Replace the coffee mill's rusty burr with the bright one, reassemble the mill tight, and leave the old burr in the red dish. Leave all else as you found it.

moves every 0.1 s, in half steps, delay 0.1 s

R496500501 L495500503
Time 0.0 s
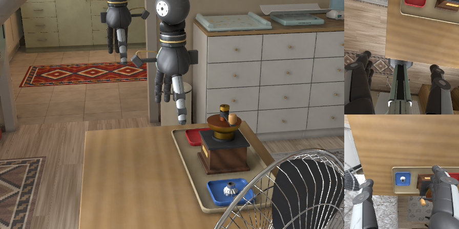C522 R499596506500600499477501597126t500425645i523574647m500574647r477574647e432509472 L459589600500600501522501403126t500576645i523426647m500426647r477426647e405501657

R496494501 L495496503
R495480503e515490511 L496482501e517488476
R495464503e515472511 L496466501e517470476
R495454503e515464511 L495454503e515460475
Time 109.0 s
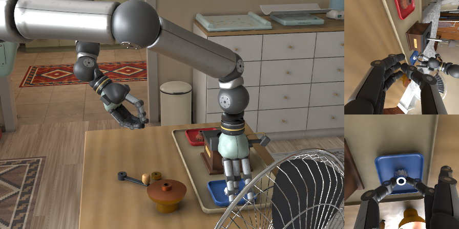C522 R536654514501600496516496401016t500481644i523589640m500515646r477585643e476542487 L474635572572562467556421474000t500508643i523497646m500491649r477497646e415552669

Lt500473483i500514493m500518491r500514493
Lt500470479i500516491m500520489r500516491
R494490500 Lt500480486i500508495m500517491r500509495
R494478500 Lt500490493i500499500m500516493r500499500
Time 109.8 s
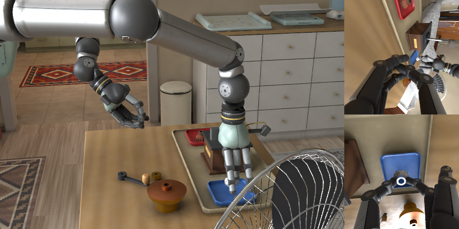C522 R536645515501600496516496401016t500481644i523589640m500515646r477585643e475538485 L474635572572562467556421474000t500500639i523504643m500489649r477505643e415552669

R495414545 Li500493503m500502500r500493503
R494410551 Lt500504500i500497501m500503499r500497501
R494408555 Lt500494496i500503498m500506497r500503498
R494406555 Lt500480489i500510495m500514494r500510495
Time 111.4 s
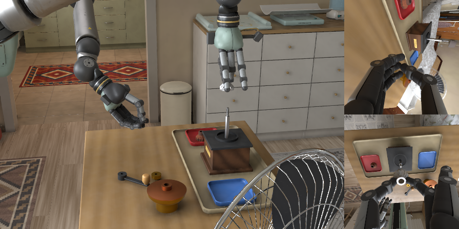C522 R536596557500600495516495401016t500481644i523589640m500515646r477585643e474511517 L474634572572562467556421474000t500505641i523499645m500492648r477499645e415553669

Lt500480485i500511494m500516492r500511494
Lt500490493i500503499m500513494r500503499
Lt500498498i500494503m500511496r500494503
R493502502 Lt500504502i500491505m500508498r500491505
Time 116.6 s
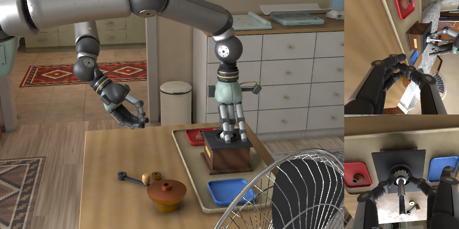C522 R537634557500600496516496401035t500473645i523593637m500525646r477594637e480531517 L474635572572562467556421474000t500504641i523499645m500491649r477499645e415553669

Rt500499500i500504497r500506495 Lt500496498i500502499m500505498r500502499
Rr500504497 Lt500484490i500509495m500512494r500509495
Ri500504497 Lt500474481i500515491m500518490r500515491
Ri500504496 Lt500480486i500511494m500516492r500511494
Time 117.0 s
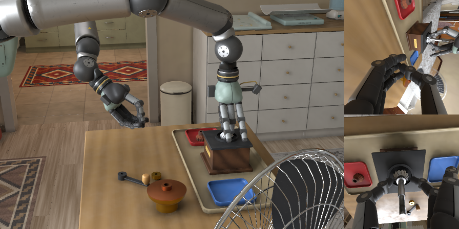C522 R537634557500600496516496401037t500472645i523596635m500527646r477601631e480531517 L474635572572562467556421474000t500502639i523503643m500492648r477503643e415553669

Ri500504496r500502498 Lt500490493i500502499m500513494r500502499
Lt500498498i500495504m500511496r500495504
Rt500496500m500504500 Lt500504501i500491505m500508498r500491505
Rt500494500m500506500 Lt500509504i500490505m500504499r500490505
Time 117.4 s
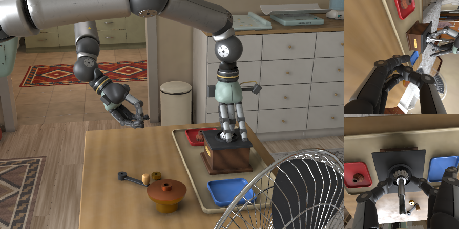C522 R537634557500600496516496401038t500471645i523596635m500527646r477601631e480531517 L474635572572562467556421474000t500498637i523507641m500490648r477507641e415553669

Lt500509504i500492504m500503500r500492504
hold
Lt500503501
Lt500490494i500505497m500508496r500505497
R492494499 Lt500477486i500512493m500515492r500512493
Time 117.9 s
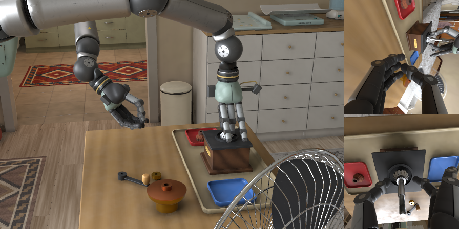C522 R537634557500600496516496401049t500466645i523596635m500533646r477601631e480531517 L474635572572562467556421474000t500507641i523498646m500492649r477498646e415553669

R492482499 Lt500472481i500516491m500519490r500515491
R480470497 Lt500481487i500508495m500516492r500508495
R460464495 Lt500491494i500500501m500514494r500500501
R437468485t500496500m500504500 Lt500498498i500493505m500512496r500494505
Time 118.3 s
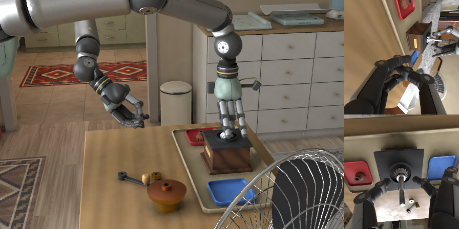C522 R536630557501600496516496401049t500466645i523596635m500533646r477601631e479529516 L474635572572562467556421474000t500496636i523512638m500490648r477511638e415553669

R420480473502502501500t500492500m500507500 Lt500503501i500491505m500509497r500491505
R419494454504502501500t500489500m500510500 Lt500508503i500490505m500506499r500490505
R430504432508500503500t500488500m500512500 Lt500511505i500490504m500503500r500490504
R441512417509500503500t500488500m500512500 L497502501r500493503
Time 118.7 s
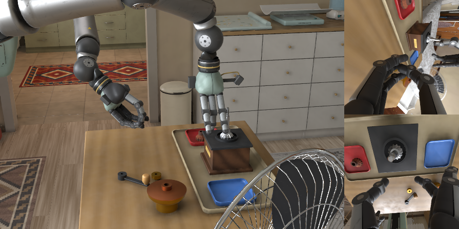C522 R522625550501600497516497401061t500460645i523596635m500538646r477601631e477524498 L474634572572561467556421474000t500501639i523503644m500490649r477503643e415553669

R444516409510500501500t500487500m500512500 Lt500504500i500497501m500503499r500497501
R444514409510502501500t500487500m500512500 Lt500487493i500506497m500510495r500506497
R445512412511502504500t500487500m500512500 Lt500474485i500513493m500517491r500513493
R445514412511500504500t500487500m500512500 Lt500470480i500516491m500519489r500516491
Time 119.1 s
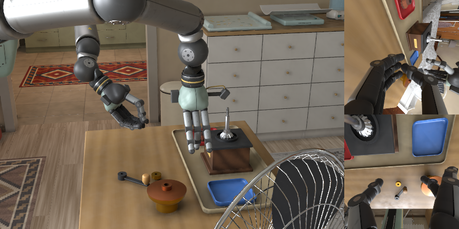C522 R510628532500600505515505401089t500446645i523596635m500553647r477601631e468528472 L474635572571562467556421474000t500507641i523498646m500493648r477498645e415553669

R446516410510500501500t500488500m500512500 Lt500480487i500509496m500517492r500509496
R448514415510500501500t500488500m500511500 Lt500490493i500500501m500515494r500500501
R450514422509502503500t500492501m500510500 Lt500497497i500494504m500513495r500493504
R458510437508502503500t500494501 Lt500503501i500491505m500510497r500491505
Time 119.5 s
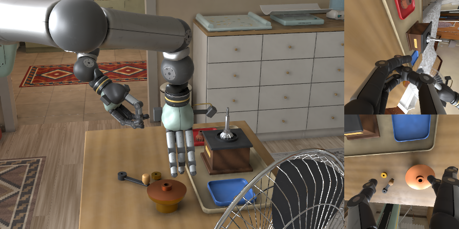C522 R499631512499599514515514402118t500432645i523596635m500568647r477601631e451537450 L474635572572562467556421474000t500496637i523511639m500489649r477511639e415553669

R474506459504500501500t500495500 Lt500508503i500490505m500506499r500490505
R484502478 Lt500511505i500490505m500503500r500490505
R492500493 Lt500509503i500493503r500493503
Lt500505500i500497501m500503499r500497501
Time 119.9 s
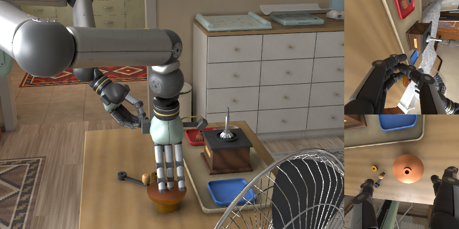C522 R494633502498598518514518403126t500425645i523596635m500574647r477601631e440543442 L474635572572562467556421474000t500503642i523500645m500490649r477500645e415553669

Lt500487493i500506497m500510496r500506497
Lt500474484i500514492m500517491r500514492
Ri500503497r500501499 Lt500470480i500516491m500520489r500517491
Ri500497502r500495504 Lt500475482m500520489r500511493
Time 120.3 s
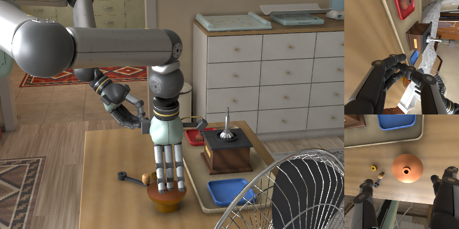C522 R494633502498598518514518403126t500424645i523596635m500574647r477601631e440543442 L474635572572562467556421474000t500502640i523503644m500492648r477503643e415553669

Ri500489507r500487509 Lt500481485i500505497r500505497
Ri500483510r500481512 Lt500484486i500501500m500523489r500501500
Ri500488506r500485509 Lt500486487
Ri500495502 Lt500491491i500497502m500522490r500497502
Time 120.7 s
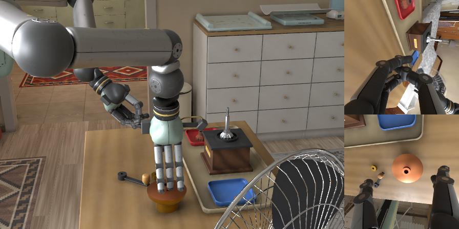C522 R494633502498598518514518403126t500424645i523583644m500574647r477586642e440543442 L474635572572562467556421474000t500493636i523513638m500487649r477513637e415553669

Lt500518510i500483509m500507499r500483509
hold
Ri500504497r500504497 Li500487506m500506499
Ri500505497r500505497 Lt500481488i500512493m500523489r500511493
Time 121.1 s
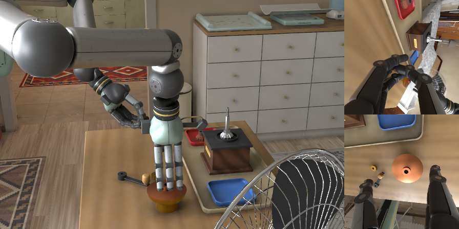C522 R494633502498598518514518403126t500424645i523573649m500574647r477574648e440543442 L474635572572562467556421474000t500500638i523501645m500488650r477501645e415553669

Ri500505497r500505497 Lt500472481i500517490m500523488r500517490
Ri500505497 Lt500504501i500496501m500501499r500496501
Ri500505497 Lt500501499i500493504m500508497r500493504
Ri500505497 Lt500492493i500497502m500515493r500498502
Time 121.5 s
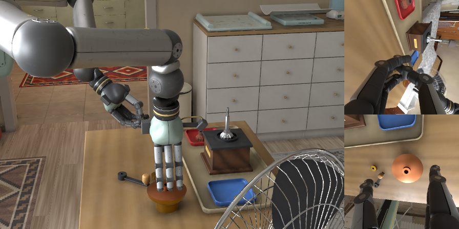C522 R494633502498598518514518403126t500424645i523572649m500574647r477574649e440543442 L474635572572562467556421474000t500498639i523509640m500489649r477509640e415553669

R495504503t500503500i500499498m500497500r500498498 Lt500492494i500502499m500512495r500502499
R495512503t500505502m500497501r500498499 Lt500499498i500499500m500508497r500499500
R496524501t500500499i500501498m500500499r500500498 Lt500506503i500494503m500504499r500494503
R496540501t500501500i500502498m500499500r500502498 Lt500508503m500503499r500493503
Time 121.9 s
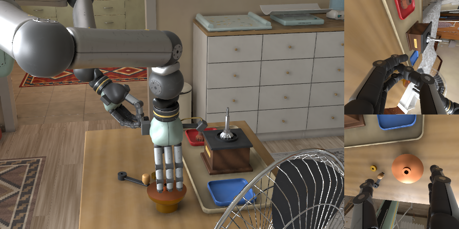C522 R494634502498598518514518403126t500427646i523570649m500572647r477571649e441543442 L474635572572562467556421474000t500499638i523504643m500491649r477504643e415553669

R496550501t500510503i500497501m500494502r500496501
R496548501t500500499i500500499m500499500r500499499 Li500498501m500502499r500498501
R496546501t500504502i500499501m500497501r500498501 Lt500499500i500500499m500503499r500501500
R496544501t500495498i500503499m500502499r500502499e525510519 Lt500486492i500507496m500510495r500508496e506504487
